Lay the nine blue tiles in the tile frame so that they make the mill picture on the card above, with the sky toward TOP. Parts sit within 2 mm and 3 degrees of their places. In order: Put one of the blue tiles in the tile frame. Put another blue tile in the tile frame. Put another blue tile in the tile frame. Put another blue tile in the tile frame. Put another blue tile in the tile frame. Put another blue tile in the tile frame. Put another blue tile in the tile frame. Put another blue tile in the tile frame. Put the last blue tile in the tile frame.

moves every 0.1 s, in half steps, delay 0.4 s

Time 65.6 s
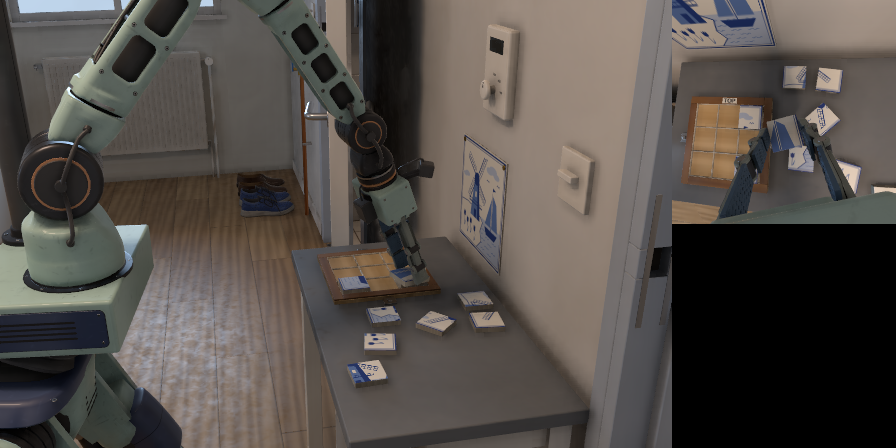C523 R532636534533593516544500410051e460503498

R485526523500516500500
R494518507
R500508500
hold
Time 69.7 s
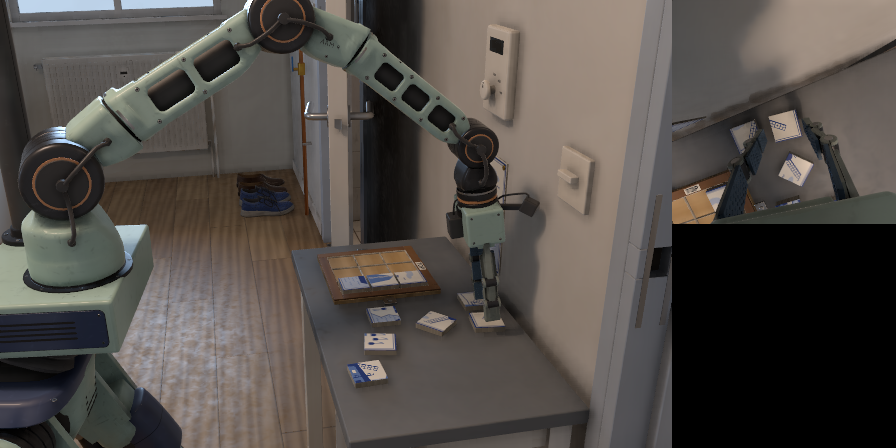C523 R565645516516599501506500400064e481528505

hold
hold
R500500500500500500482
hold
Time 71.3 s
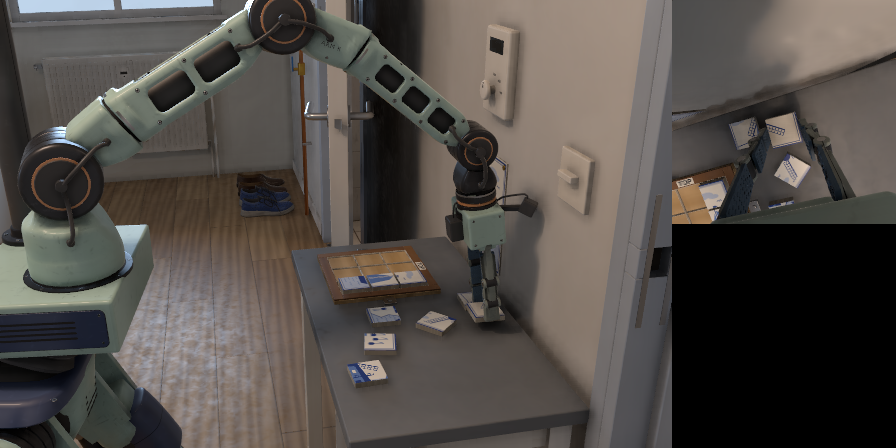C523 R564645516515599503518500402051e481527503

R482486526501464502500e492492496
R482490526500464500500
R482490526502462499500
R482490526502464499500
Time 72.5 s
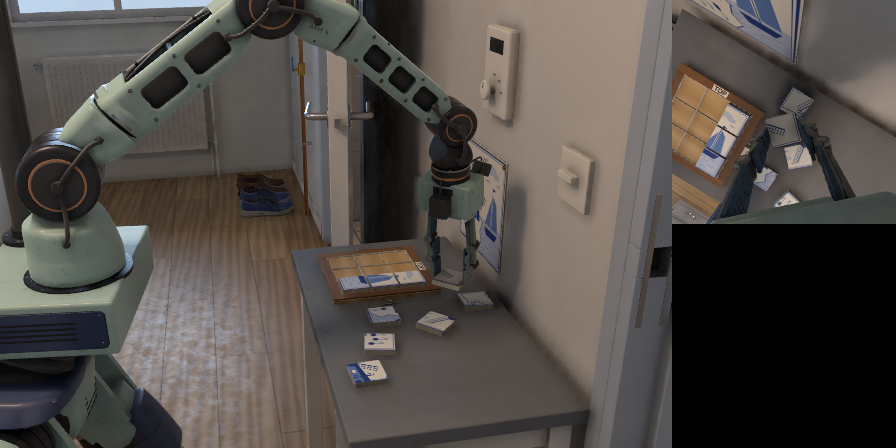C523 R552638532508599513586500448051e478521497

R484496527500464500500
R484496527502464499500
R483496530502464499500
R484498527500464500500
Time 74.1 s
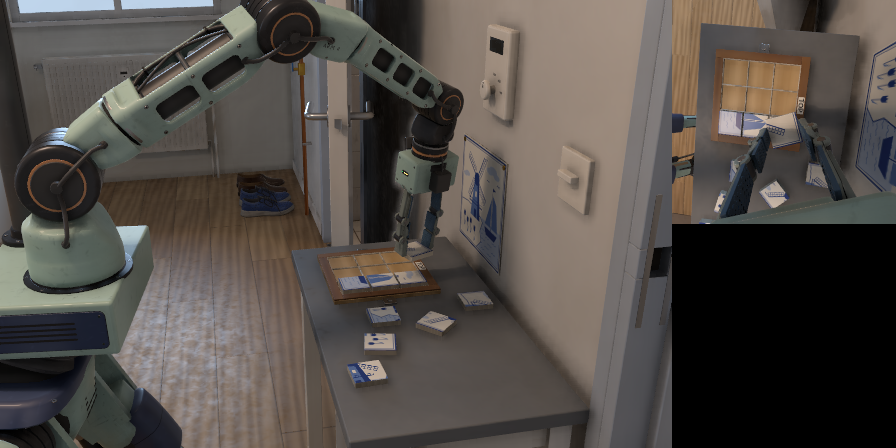C523 R539636557492599513583499556051e482528501

R488504530500464500500
R488504530500464500500
R489506529500462500500
R491506529502464499500
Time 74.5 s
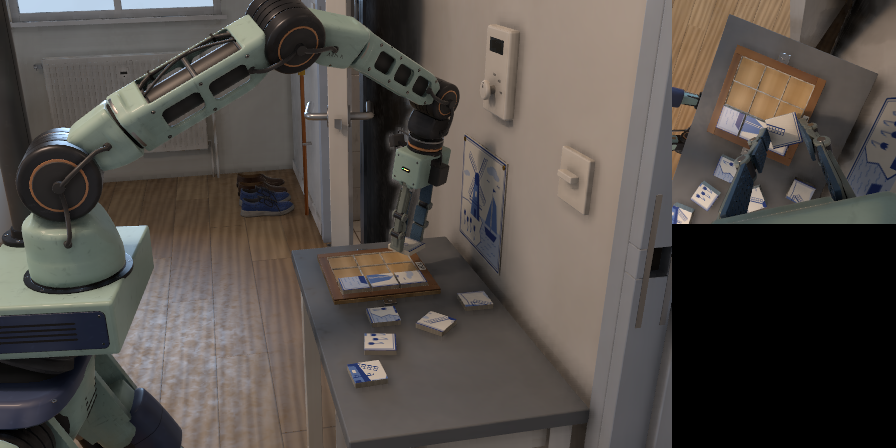C523 R536636564488599510564500577051e483532505

R491508529502464499500
R492510531500464500500
R494512530500464500500
R497514527502464499500
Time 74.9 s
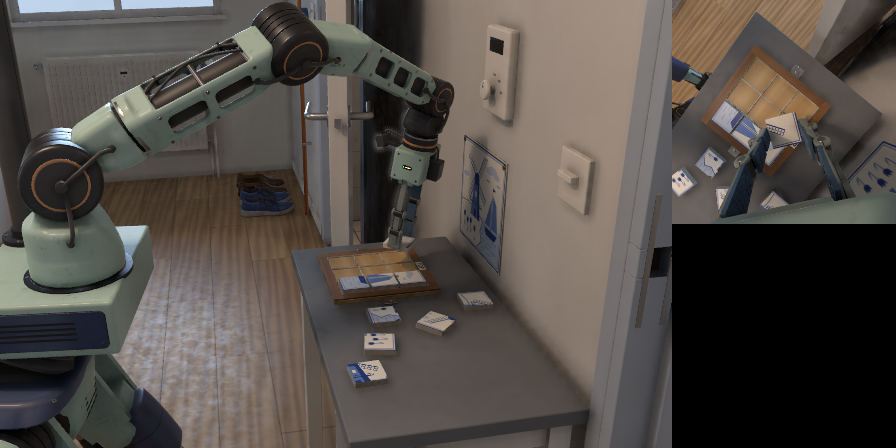C523 R534637571486599506539500592051e484538510

R499516522502464499500
R502516518502464499500
R504516511499466498500
R502514506499480498500
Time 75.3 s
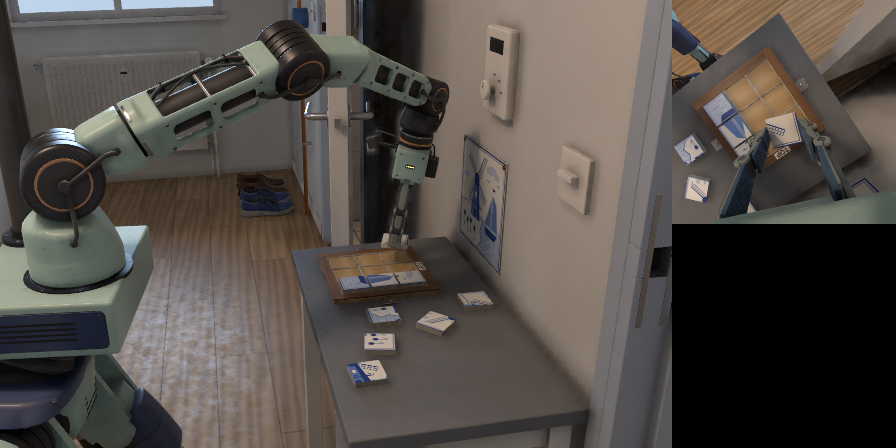C523 R532639577484599502512500599051e484545516

R501512502
R502506499
hold
R500500500
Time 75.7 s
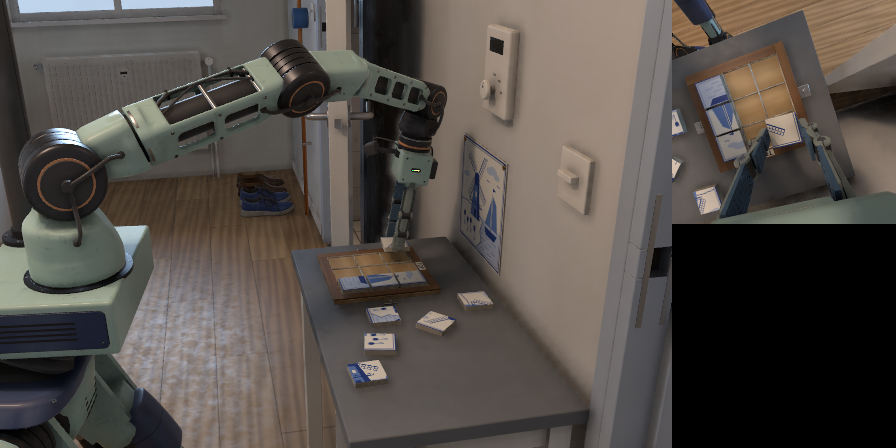C523 R532643581485599498485500599051e484552522

hold
R500502500
R501512502500498500500
R501522502499498498500
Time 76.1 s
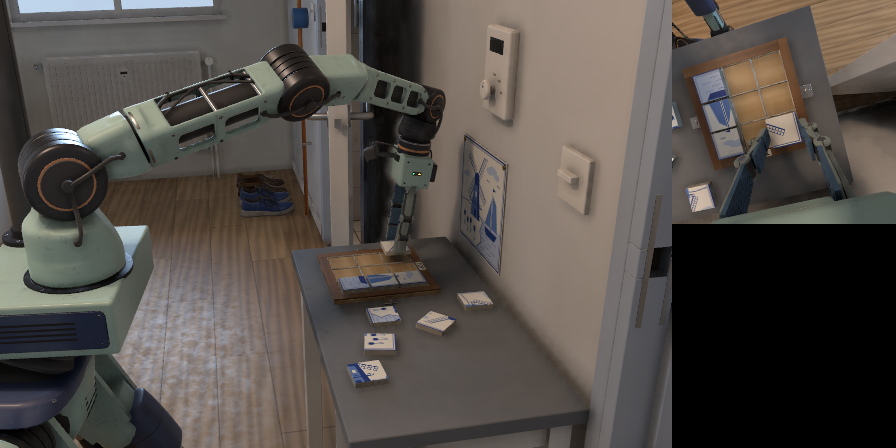C523 R533644582485599497482500598051e484553523

R501522502
R500516500
R502510499
R500506500500500500513
hold
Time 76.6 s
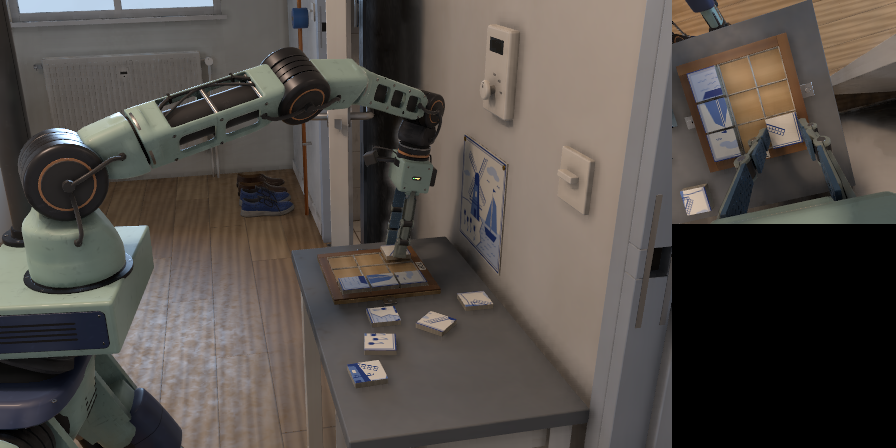C523 R533648582486599497481501598051e484555523

hold
hold
R500498500
R500486500
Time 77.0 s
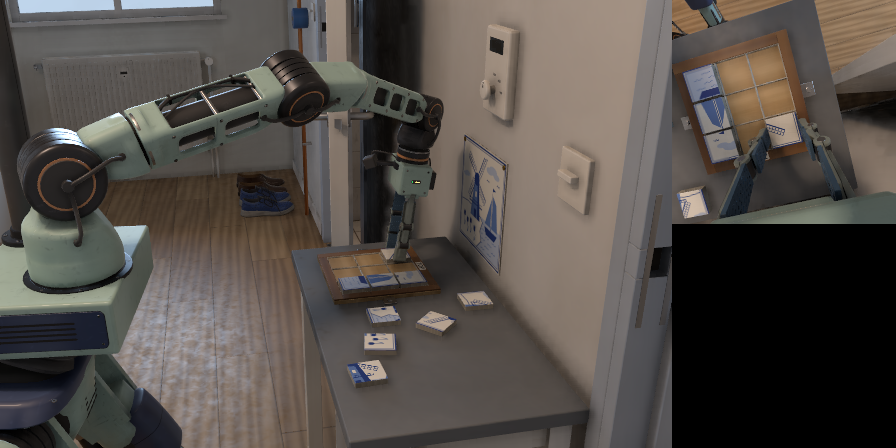C523 R533649582486599497481501598053e484556524

R499470498
R497460480500504494500
R492460456500506489500
R489464429502506487500
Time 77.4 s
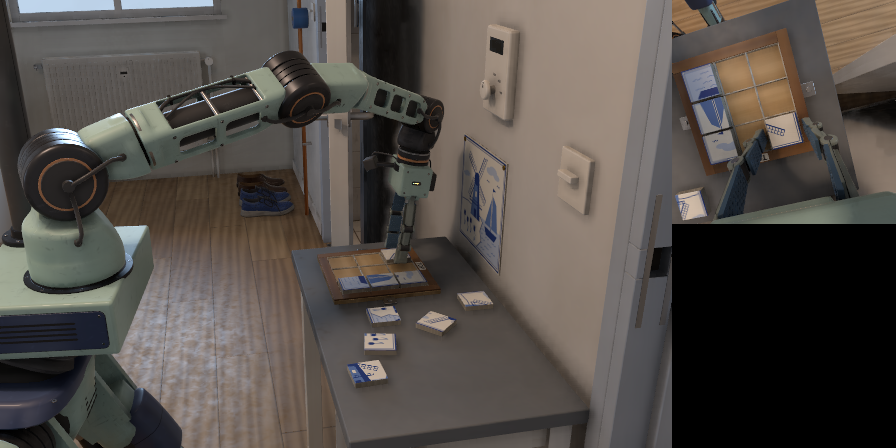C523 R533649582486599497481501598064e484556523

R484470410500506487500
R481476401500506487500
R481484401500506487500
R481490402500506489500
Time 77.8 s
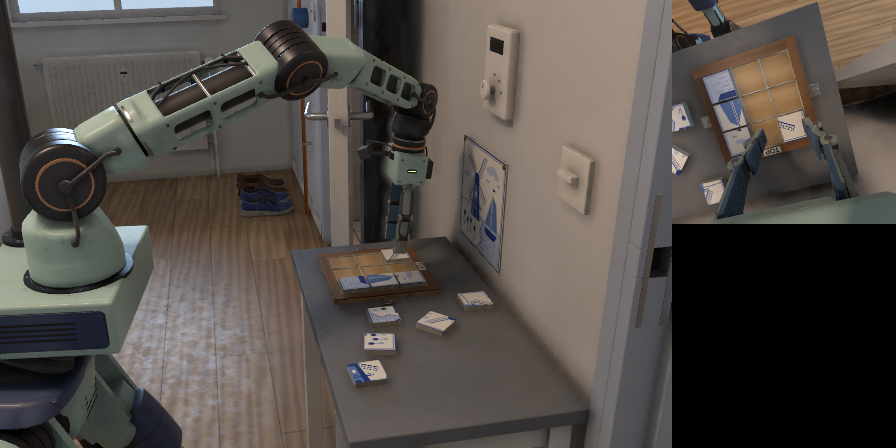C523 R532641575492600498484501599064e484544518

R483494400500506489500
R481496402500508489500
R483500400498508488500
R483502400498506488500
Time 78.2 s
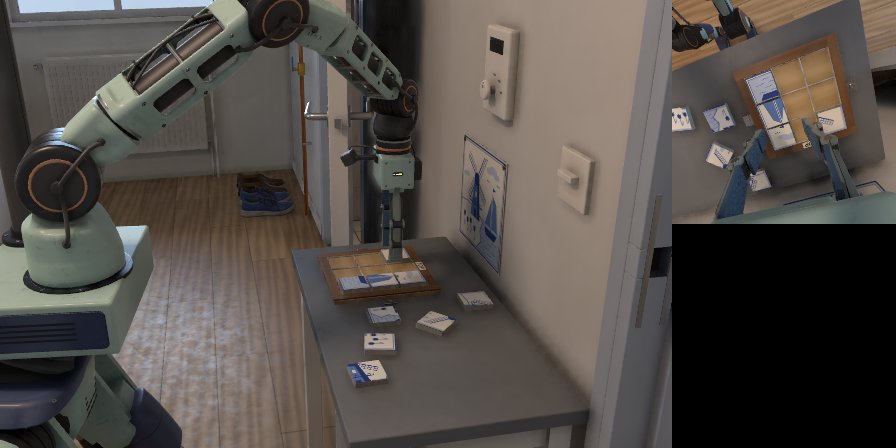C523 R528637554503600498489502599064e478523502

R481506402500506489500
R483510402502506489500
R484514404502506487500
R484520410500506487500
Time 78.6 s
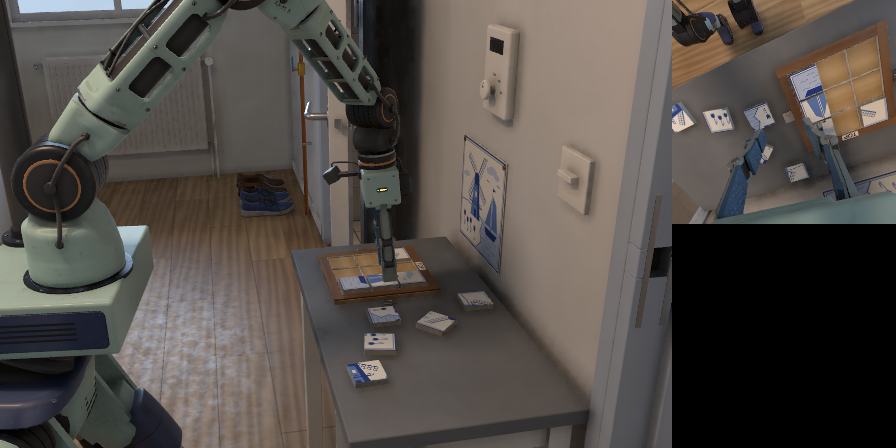C523 R523636532512599498495502600064e469509490

R485526418500508487500
R491530441500508487500
R494528462500506487500
R498516482
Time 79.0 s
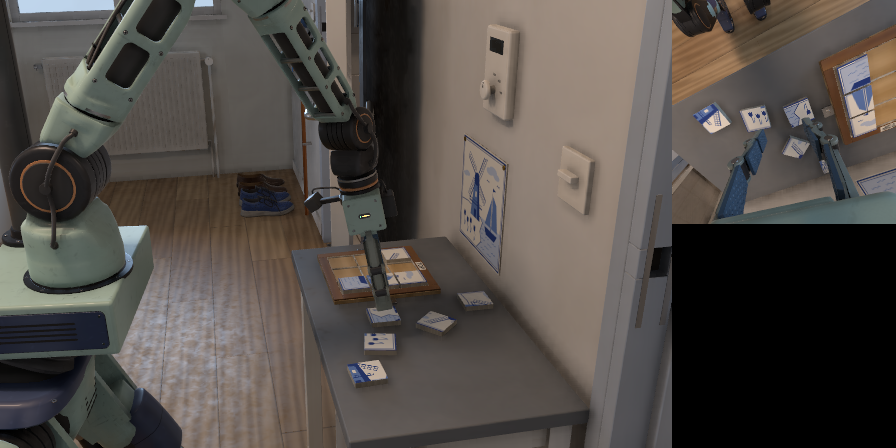C523 R519639511522598499499501600064e460501483

hold
R502500499500500500500
hold
R500500500
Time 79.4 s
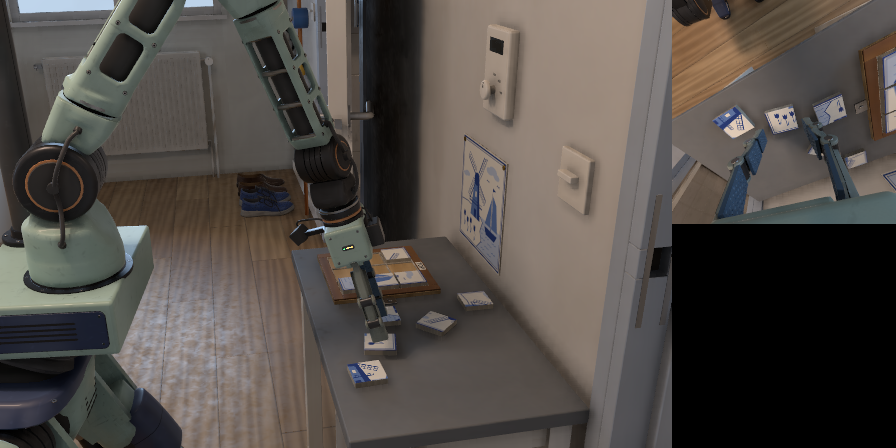C523 R517645500530595499504500600064e458500488

R500502500
R503514501
R505528502
R505530502
R503522501
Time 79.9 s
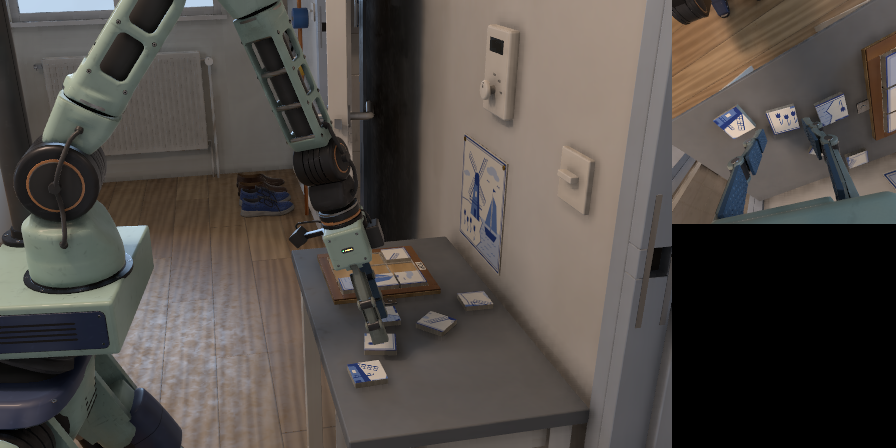C523 R517645499531595499504500600064e457500490

R500510500
hold
R500500500
R500500500500500500482
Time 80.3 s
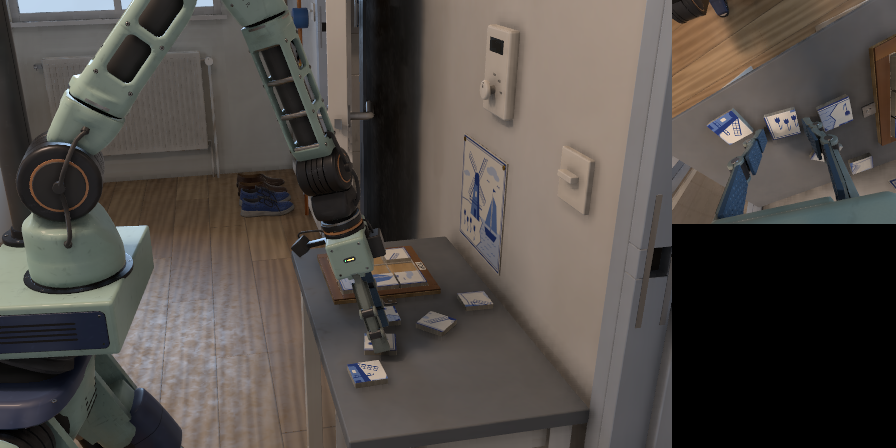C523 R518649500530595499504500600064e461503495

hold
hold
hold
hold
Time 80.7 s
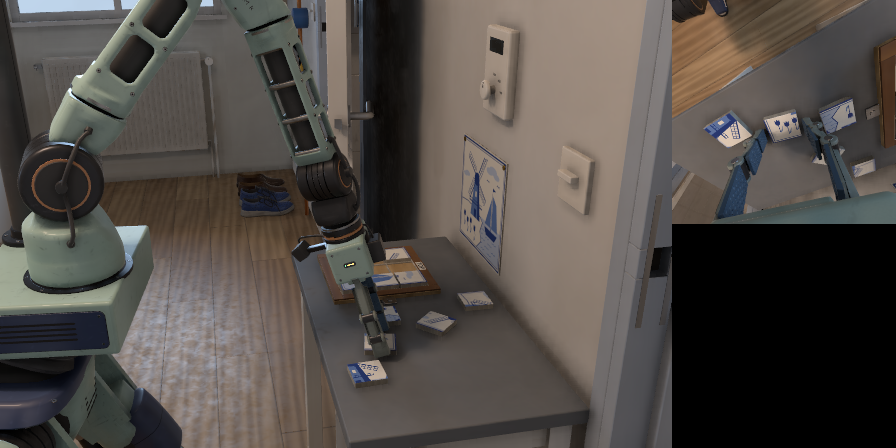C523 R518651500530595499504500600064e461504497

hold
R500498500500500500490
R500484500500500500490
R500470500500502500490
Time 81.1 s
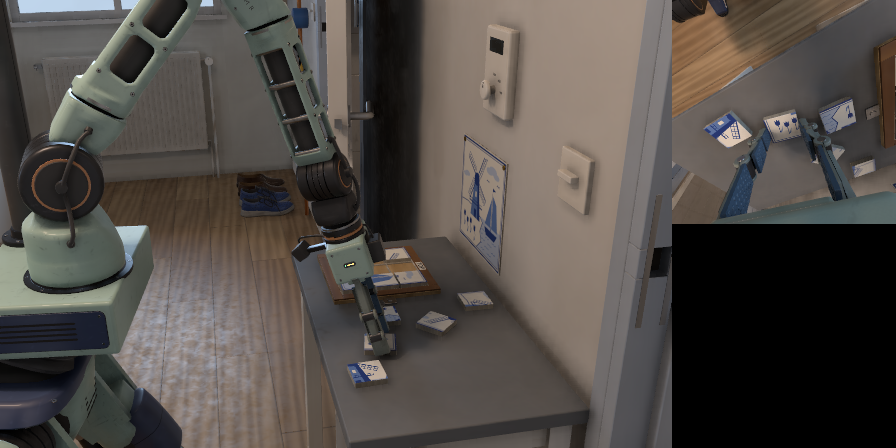C523 R518651500530595499504500600051e461504497

R499470504500516500500
R496478512500528500500e482490520
R497480522498534501500e481492535
R495480527498538501500e481494530
R494484530500536500500
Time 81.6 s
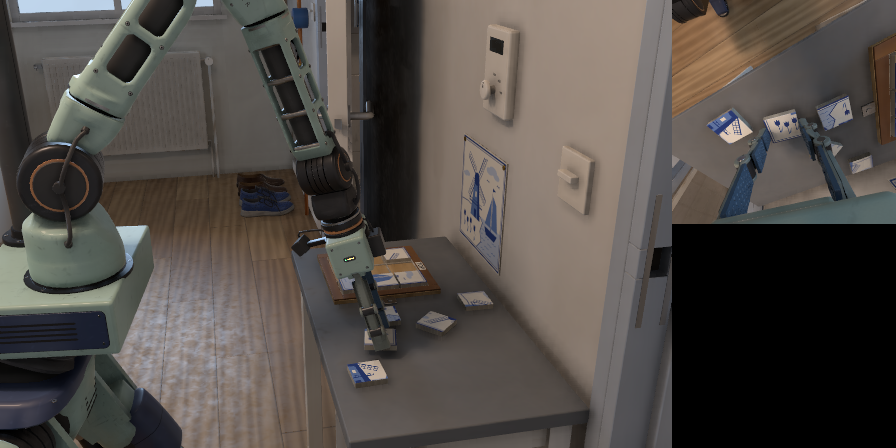C523 R518647500531595499504500600051e459502493

R495484534500536500500
R493486534500536500500
R493488534500536500500
R493490534498536501500
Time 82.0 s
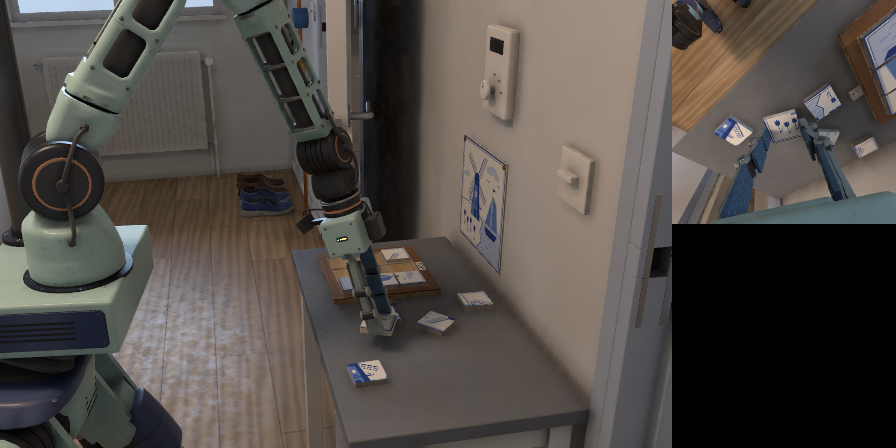C523 R517643504529595491529500596051e456500497

R494492536498536501500
R493494534500536500500
R493492534500536500500
R492492535500536500500
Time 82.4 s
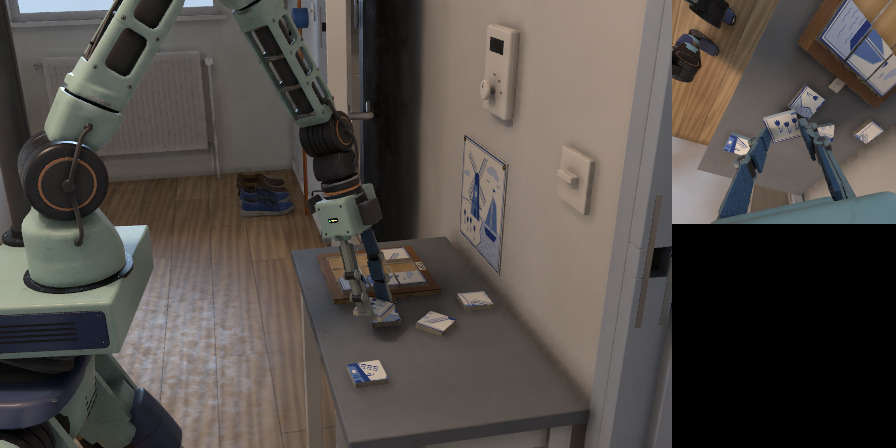C523 R516640511526595484554500584051e453500503

R492494537500536500500
R494494536500536500500
R493496534500536500500
R494496536500536500500
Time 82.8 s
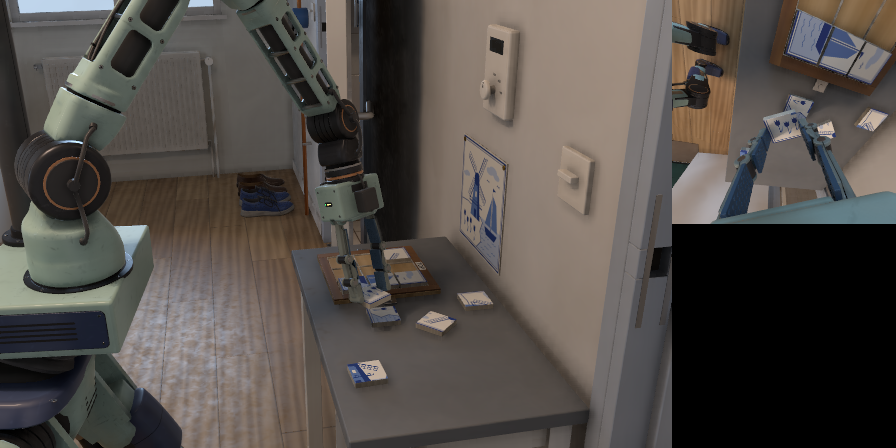C523 R515638519520595477575500566051e453502509

R494496536500534500500
R494498536500534500500
R492498537500536500500
R492498537500536500500
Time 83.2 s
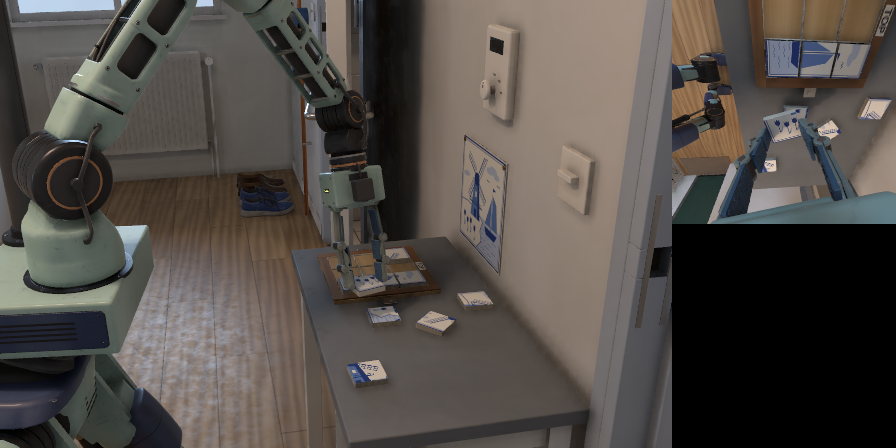C523 R513636527513595472590500543051e454505515

R494498536500536500500
R494498536500536500500
R494498536500536500500
R494498536500536500500
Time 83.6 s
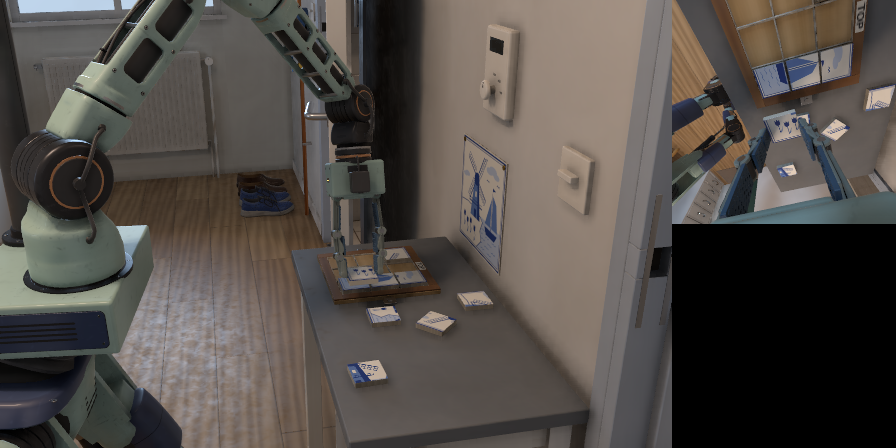C523 R512636535505595470599500516051e455509520

R494500536500534500500
R492502537500534500500
R492502537500536500500
R494502536500536500500
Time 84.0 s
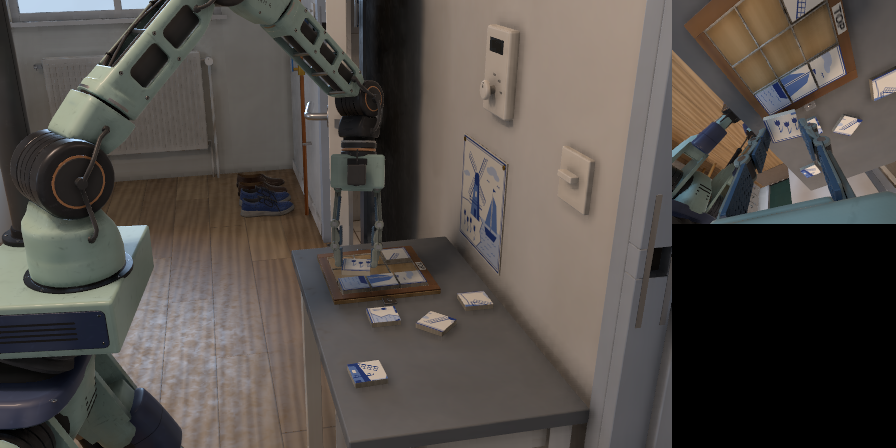C523 R511635543497595470599500489051e457514525

R494502536500536500500
R494502536500536500500
R495502538500536500500
R494504536501536502500
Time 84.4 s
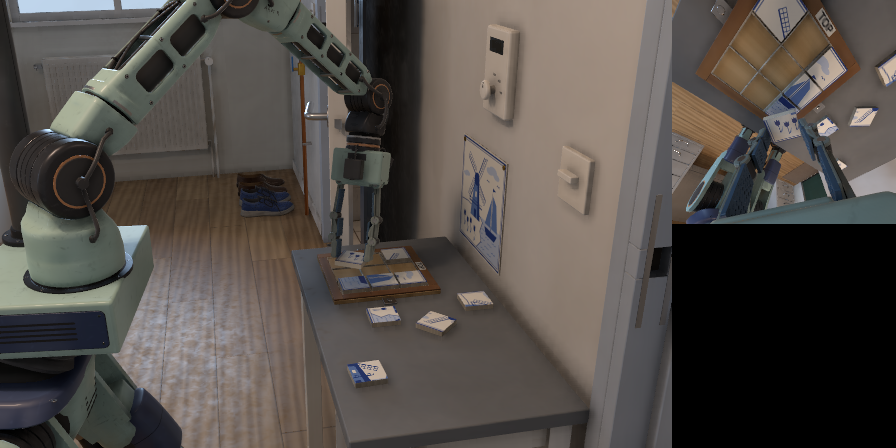C523 R509635552489595472592499462051e459519529

R492506537501536502500
R494508536500536500500
R494508536500536500500e499518515
R493510534500536500500
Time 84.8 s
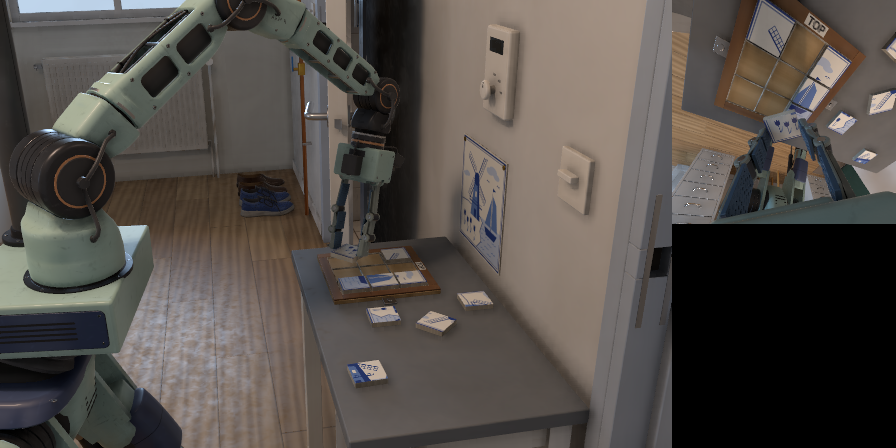C523 R508636560482595476579499438051e461524532

R494510536500536500500
R495514534500536500500
R496516529502536499500
R497518520500536500500
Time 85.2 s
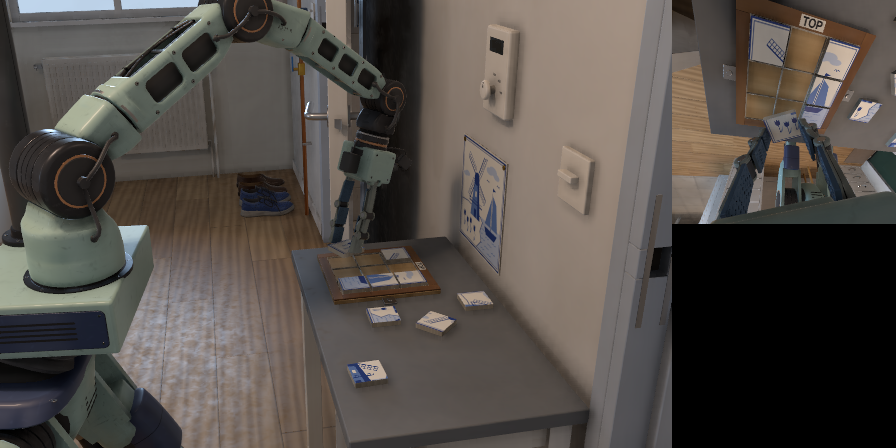C523 R507638568475595482559500419051e462529535

R498516513500534500500
R499516509500522500500
R499512503
R500506500
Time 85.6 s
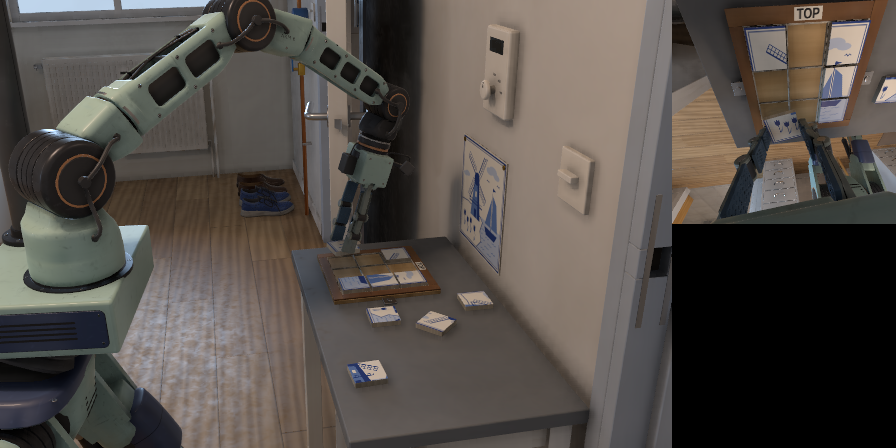C523 R506641575471595490534500406051e463532537

hold
hold
R500512500501500497500
R501522502
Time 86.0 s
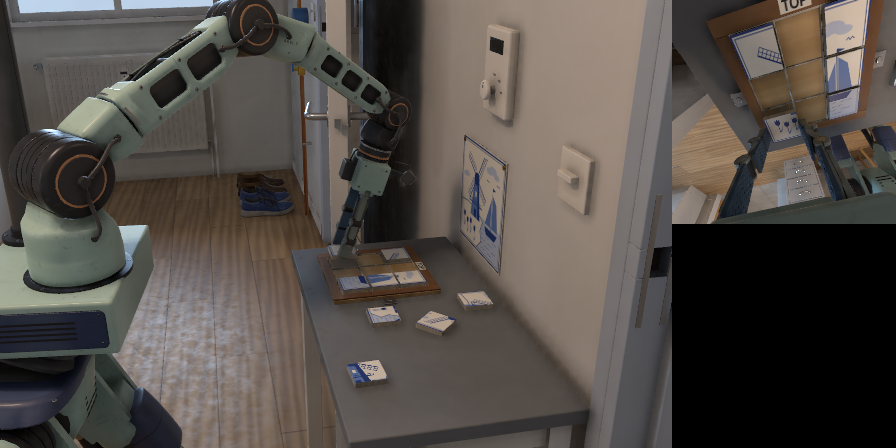C523 R505644577470595494518500402051e464534537

R501522502
R501516502
R500510500
R500504500499500498513
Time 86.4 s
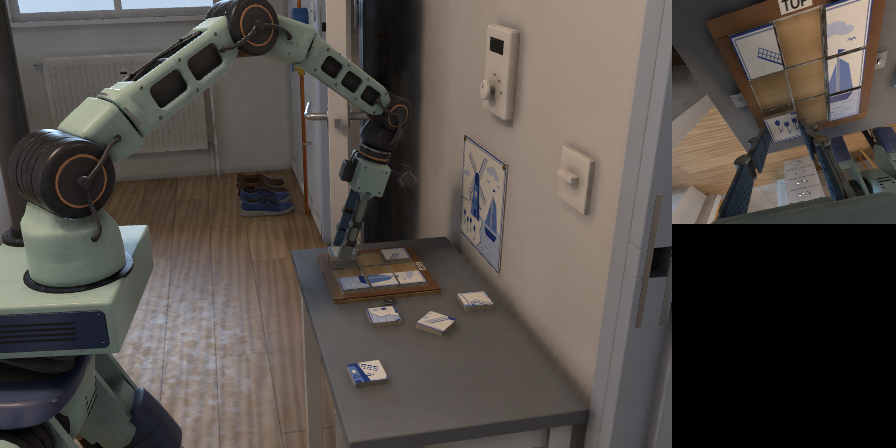C523 R506645577470595495518500402051e464534537

R500504500
hold
hold
R500498500
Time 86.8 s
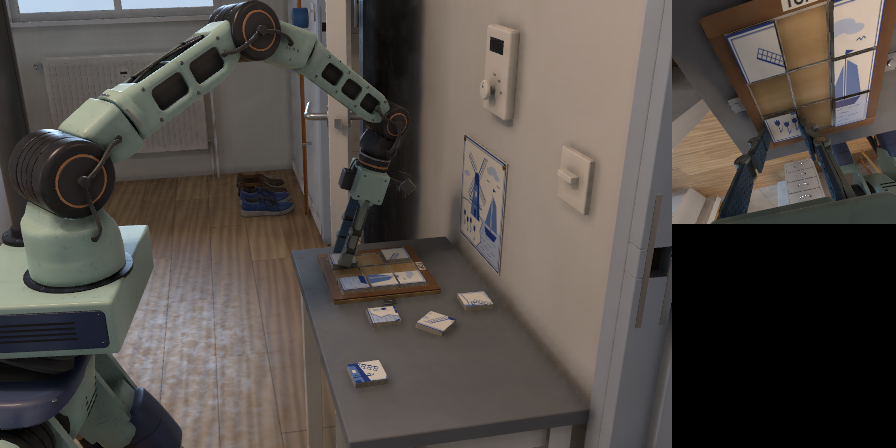C523 R506649577471596495518500402051e465536538

R500486500
R503472497
R517464487501500491500
R535462474504500482500
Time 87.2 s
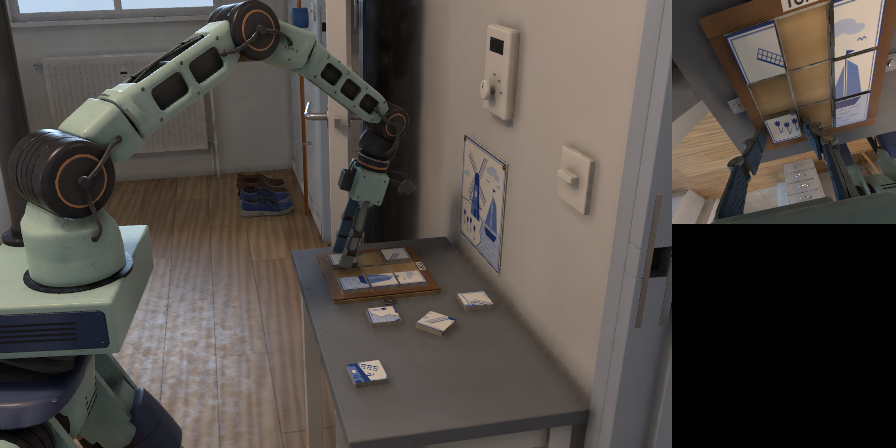C523 R506649577472596495518500402064e464536538

R556466460505500479500
R571472449503502478500
R577482444503502478500
R577486444504500477500
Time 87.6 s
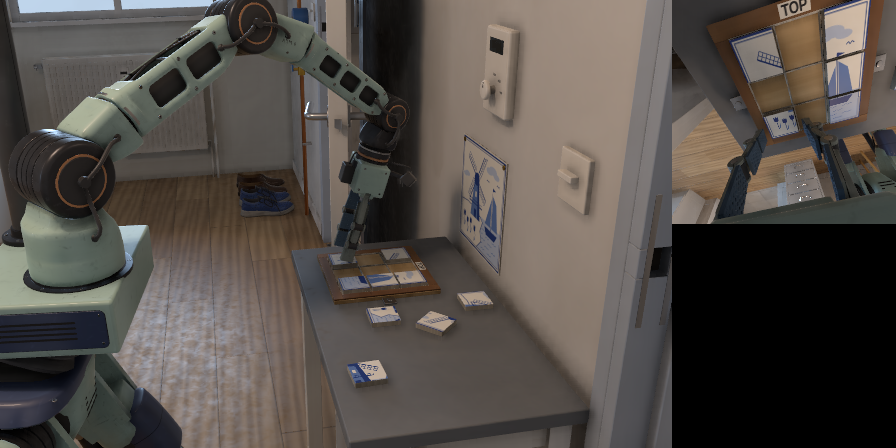C523 R507644576474596495518500402064e463532537

R579492443504500477500
R579496443504500477500
R579500443503502478500
R579502443503502478500
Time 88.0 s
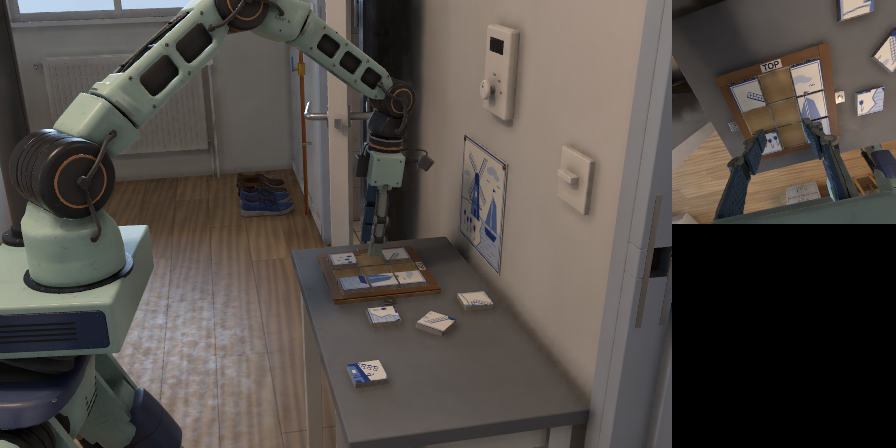C523 R521638565490600498517500402064e462523531

R579508443504500477500
R579514441504500477500
R574520445504502477500
R563524456504502477500
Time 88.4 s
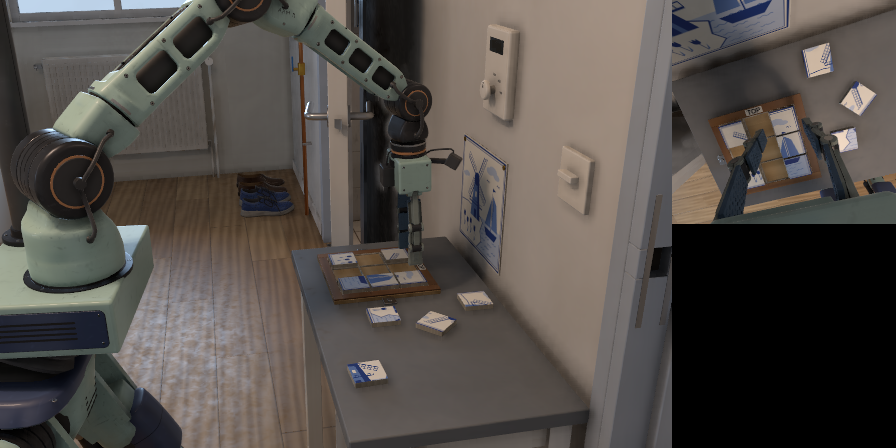C523 R538637552507600501517500401064e464520525

R546526468504502477500
R528528479505500479500
R514518491503500486500
R503506497
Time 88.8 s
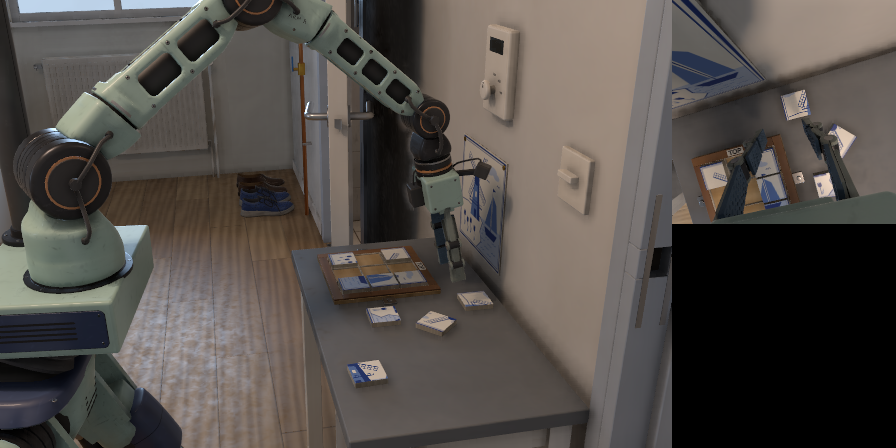C523 R555639540524597504516500401064e469521519

hold
R500500500
R502502499
R507512502
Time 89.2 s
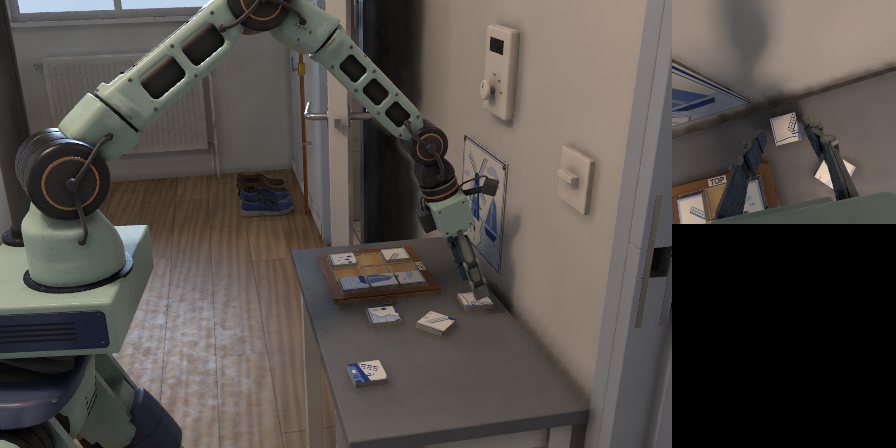C523 R562645534537593506516500401064e472522516

R510522503
R507526502
R502522499
R500512500
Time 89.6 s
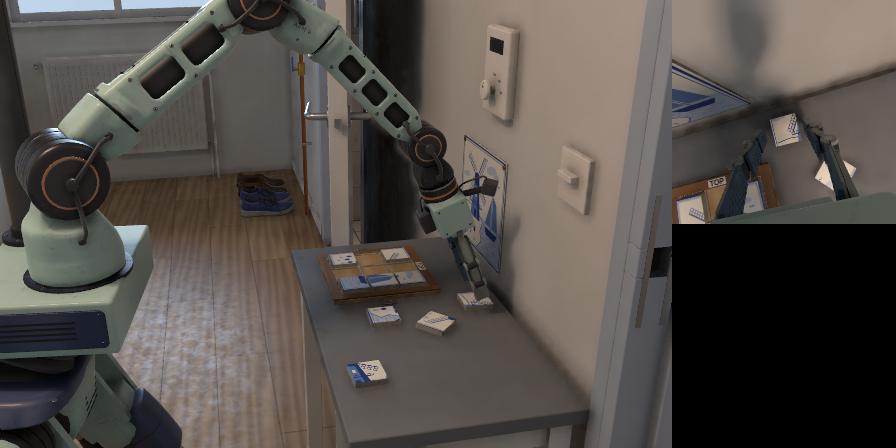C523 R563645534537593506516500401064e472522516

hold
hold
R500500500500500500482
hold
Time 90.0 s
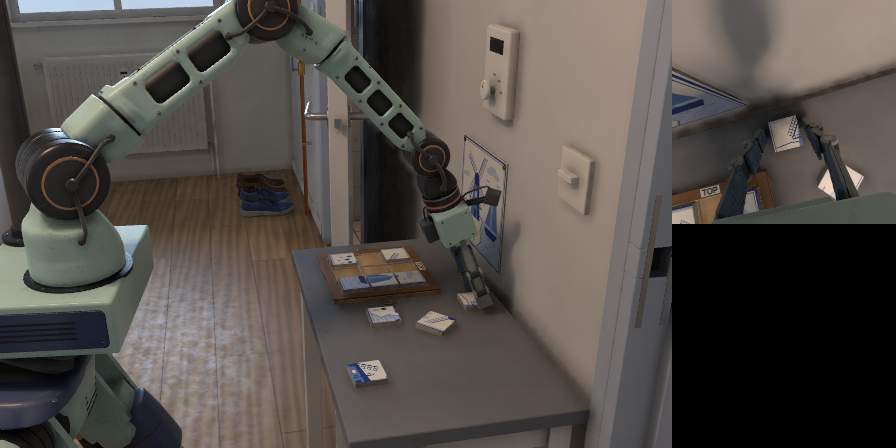C523 R564649534537593506516500401064e474526517

hold
hold
R500498500500500500490
R500484500500500500490
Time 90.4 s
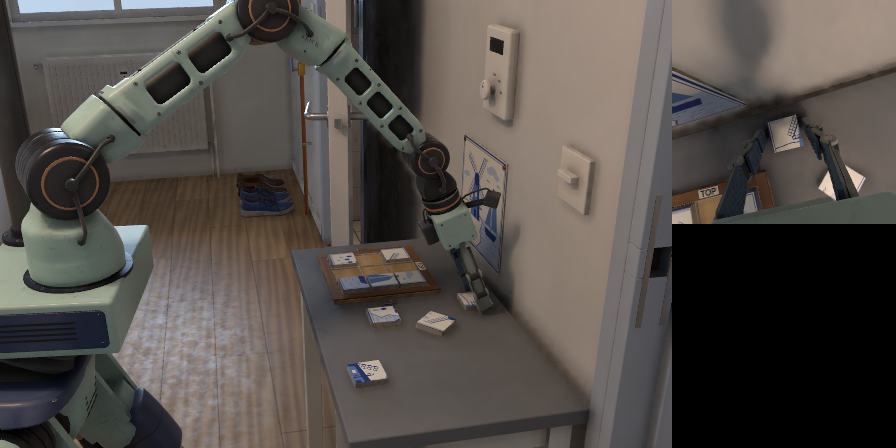C523 R564650535537593506516500401061e474526517

R497468503500498500490
R484460514
R468460529
R449464546
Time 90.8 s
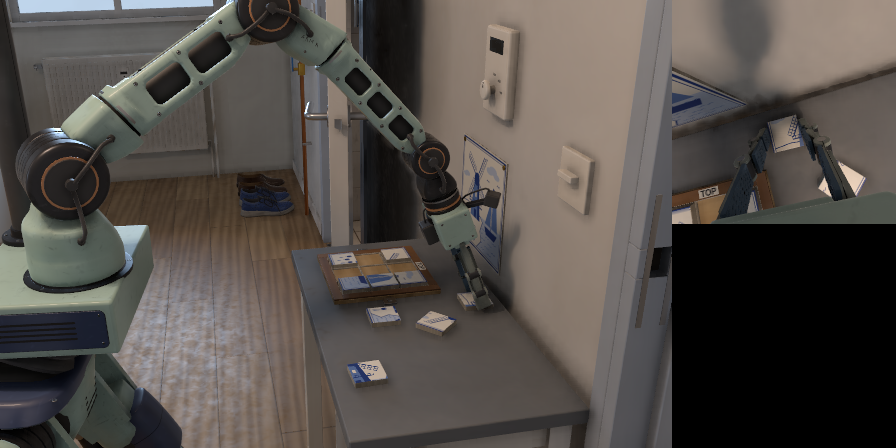C523 R564650535537593506516500401051e474526517

R435470560498500501500e439472548
R428478565
R429484567
R427488567
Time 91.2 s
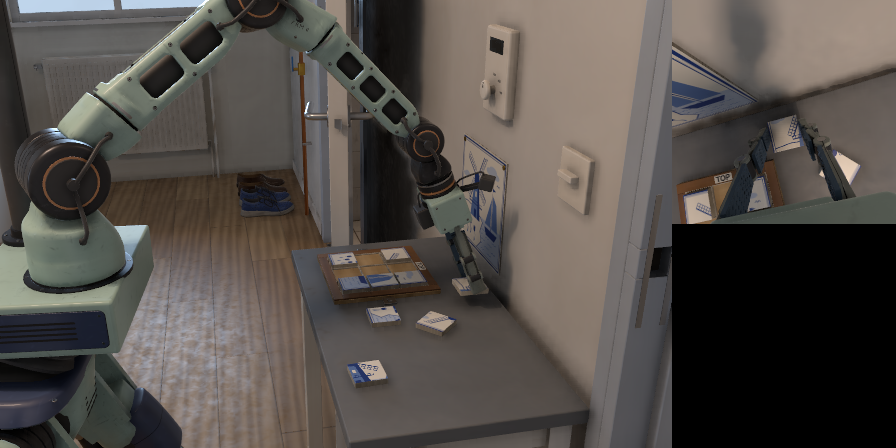C523 R561642538537593507517501401051e469521518

R425494568498498501500
R425500570
R429504567
R428512565
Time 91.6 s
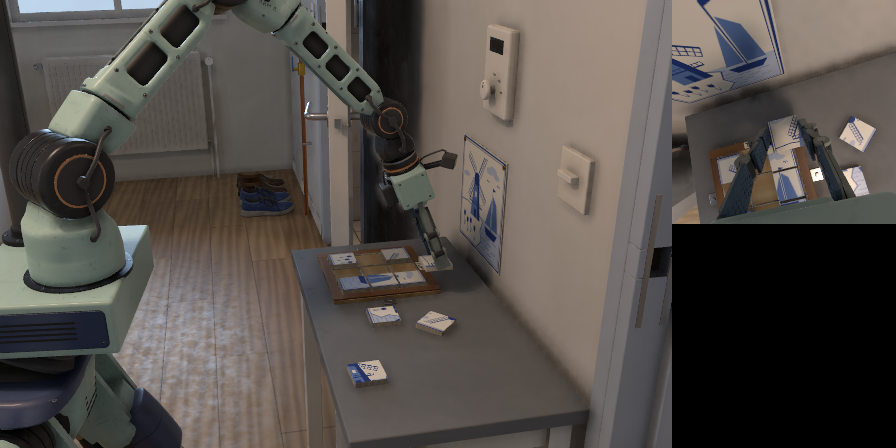C523 R546637552537593507517500401051e456515527

R435518560
R449526546
R467532531500498500500
R483526517
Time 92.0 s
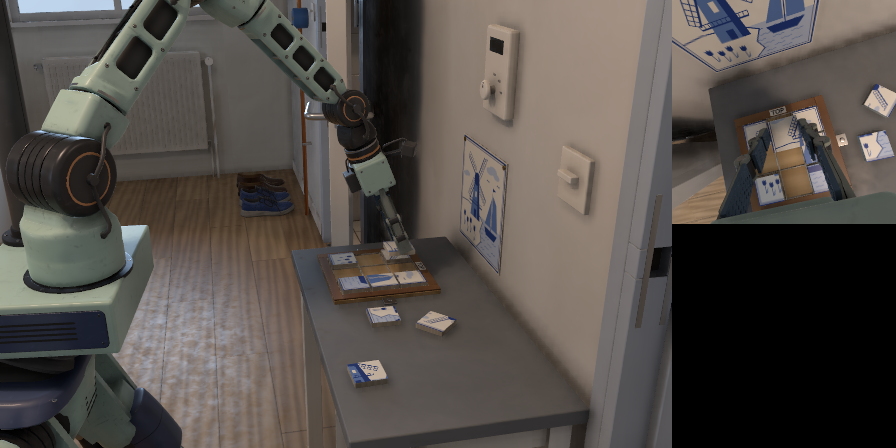C523 R530636567537593507518500402051e443514536

R493516505
hold
R502502499
hold
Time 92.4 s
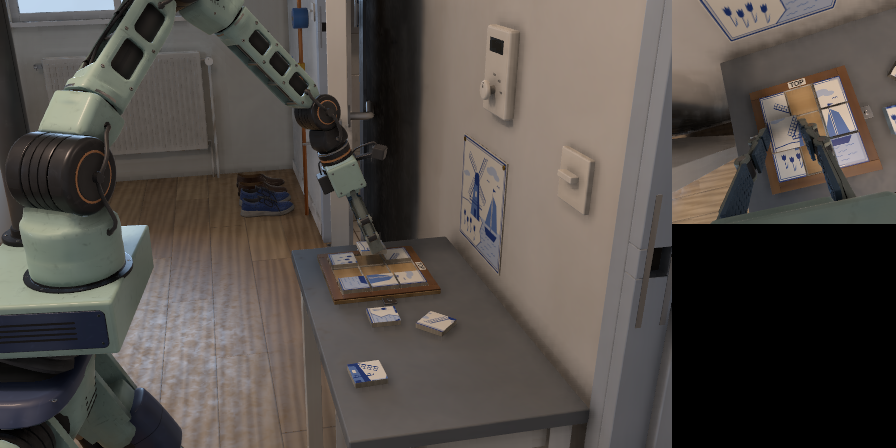C523 R518642578537593507518500402051e436517544

hold
R501502504
R505504507499502498500
R504512505
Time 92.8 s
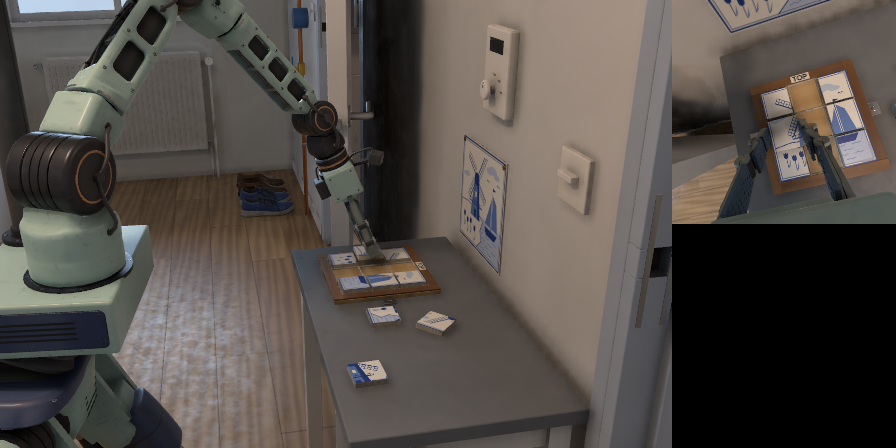C523 R518644579537593507519500402051e436518544

R500516500
R499516498
R500510500
R500508500
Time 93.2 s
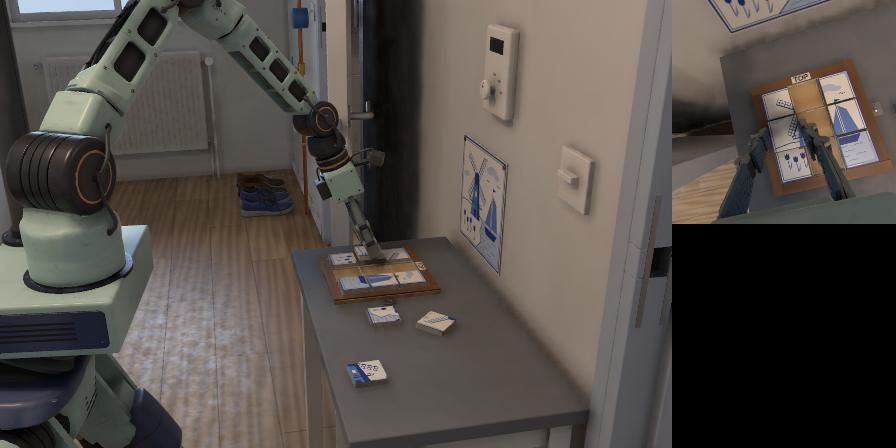C523 R518645580537593507518500402051e436519545

R500510500500500500513
hold
hold
hold
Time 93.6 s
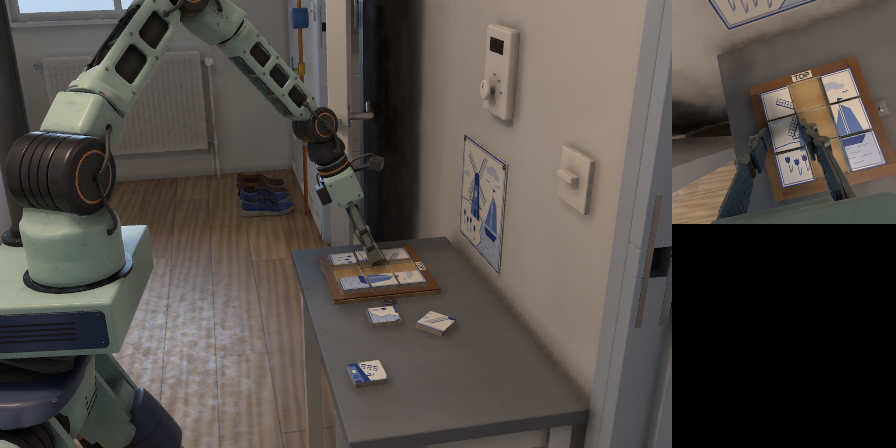C523 R518647580538592507518500402051e437521546

R500498500
R500486500
R501470497501502502500
R509460478501512504500
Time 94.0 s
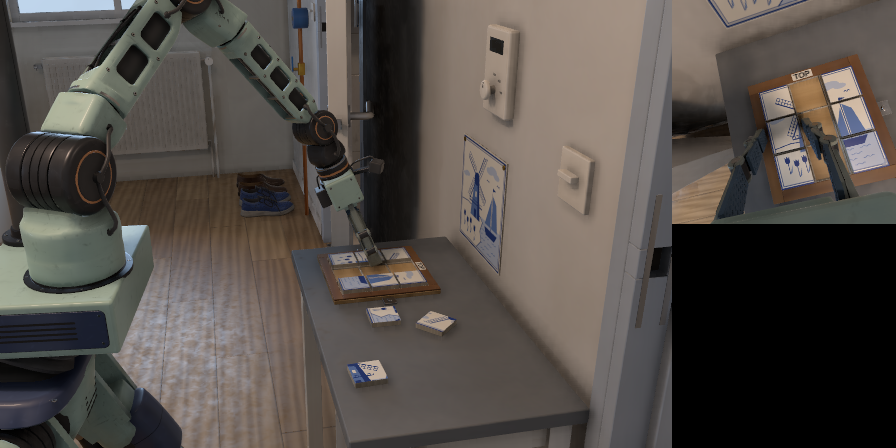C523 R518649580538592507518500402064e437521547

R519458453499524504500
R529466428499530504500
R536474412499530504500
R542482399499530504500
